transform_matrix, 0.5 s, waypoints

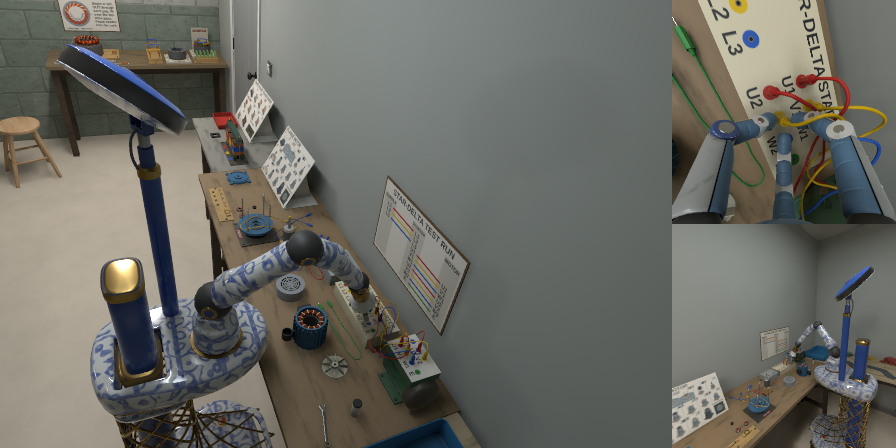R 601 8 91, 36 21 -91, 68 -73 10, 20, tips 0 -18 147, 16 9 147, -15 9 146. Base. Camera -62 -924 1302, 37 71 -59, 92 -39 11
matrix: 0.640 0.677 0.364 0.601 0.651 -0.729 0.210 0.008 0.407 0.102 -0.908 0.091; gripper: 0.020; thumb: 0.000 -0.018 0.147; index: 0.016 0.009 0.147; middle: -0.015 0.009 0.146
base: 0.000 0.000 0.000

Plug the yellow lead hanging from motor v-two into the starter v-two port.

matrix: 0.683 0.725 0.087 0.604 0.724 -0.688 0.044 0.009 0.091 0.033 -0.995 0.098; thumb: 0.000 -0.018 0.146; middle: -0.015 0.009 0.147
